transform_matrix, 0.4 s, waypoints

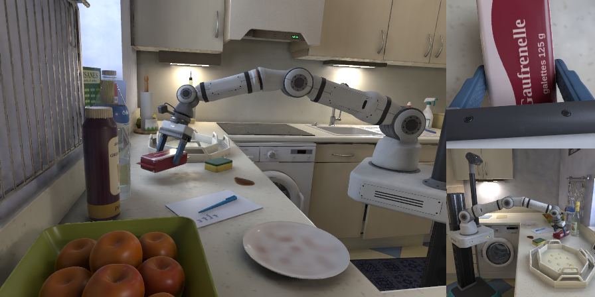R 687 517 62, 5 40 -91, 100 0 5, 76. Camera -15 1197 320, 56 -80 -22, -81 -58 4
matrix: -0.018 0.999 0.052 0.687 0.915 -0.004 0.402 0.517 0.402 0.054 -0.914 0.062; gripper: 0.076

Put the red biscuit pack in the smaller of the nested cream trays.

matrix: 0.118 0.987 0.111 0.710 0.908 -0.152 0.389 0.466 0.401 0.055 -0.914 0.139; gripper: 0.070
